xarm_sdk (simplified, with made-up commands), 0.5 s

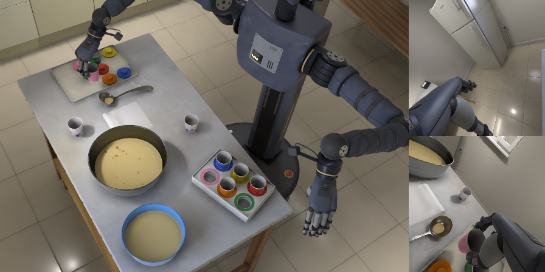R 478 -569 119, 0 0 -100, 99 11 0, 46, tips 15 14 124, 24 75 125, 6 75 125, -10 41 60, -21 40 55. L 539 471 337, 0 0 -100, -85 -52 0, 96, tips 15 12 123, 21 -106 124, 4 -106 125, -13 -107 122, -28 -104 102. Base. Camera 1257 581 1522, -49 -34 -80, -66 75 8
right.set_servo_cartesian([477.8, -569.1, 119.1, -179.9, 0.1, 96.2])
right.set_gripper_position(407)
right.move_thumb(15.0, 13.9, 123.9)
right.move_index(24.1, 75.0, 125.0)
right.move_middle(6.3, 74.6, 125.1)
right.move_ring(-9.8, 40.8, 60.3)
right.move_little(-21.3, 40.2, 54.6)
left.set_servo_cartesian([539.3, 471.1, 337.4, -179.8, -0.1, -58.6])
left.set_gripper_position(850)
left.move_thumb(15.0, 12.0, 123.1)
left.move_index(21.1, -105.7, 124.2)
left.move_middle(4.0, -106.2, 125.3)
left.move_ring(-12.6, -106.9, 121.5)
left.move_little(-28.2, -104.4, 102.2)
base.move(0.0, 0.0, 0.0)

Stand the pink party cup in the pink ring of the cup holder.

right.set_servo_cartesian([480.1, -546.6, 179.7, -179.9, 0.1, 96.9])
right.set_gripper_position(276)
right.move_thumb(15.6, 19.8, 123.7)
right.move_index(23.9, 72.8, 124.8)
right.move_middle(6.2, 71.6, 124.4)
right.move_ring(-9.8, 41.6, 58.4)
right.move_little(-21.2, 40.7, 54.1)
left.set_servo_cartesian([539.4, 471.0, 337.4, -179.8, -0.1, -58.6])
base.move(0.1, 0.0, 0.0)
